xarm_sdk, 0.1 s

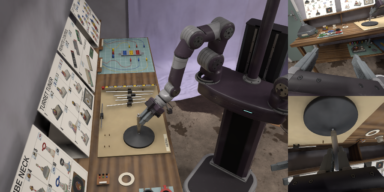R 403 -359 116, 69 -34 -64, 45 89 0, 17. L 314 294 113, 67 -71 -22, -73 -59 -35, 94. Base. Camera 1255 293 1075, -64 -48 -60, -60 80 1
right.set_servo_cartesian([402.9, -359.3, 115.8, 179.9, 50.2, 153.2])
right.set_gripper_position(151)
left.set_servo_cartesian([313.9, 293.8, 113.5, -121.6, -65.5, -107.2])
left.set_gripper_position(850)
base.move(0.0, 0.0, 0.0)

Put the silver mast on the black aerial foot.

right.set_servo_cartesian([402.6, -359.2, 110.1, 179.9, 50.2, 153.2])
right.set_gripper_position(0)
left.set_servo_cartesian([313.7, 293.9, 113.5, -121.6, -65.5, -107.2])
base.move(0.1, 0.0, 0.0)
